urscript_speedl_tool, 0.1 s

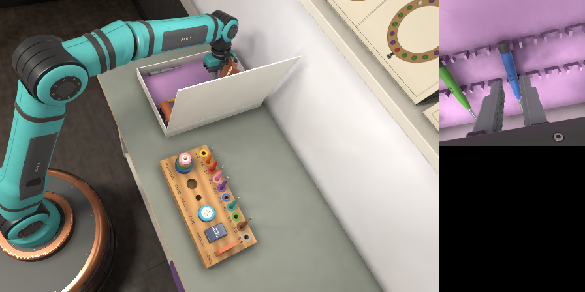R 165 905 761, 12 97 -23, 89 0 45, 20. Camera 1743, 16 87 47, 98 -18 0

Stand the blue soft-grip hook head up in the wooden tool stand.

speedl(in_tool([0.007, 0.000, 0.036, 0.00, 0.00, 0.00]), a=5)
rq_move(209)
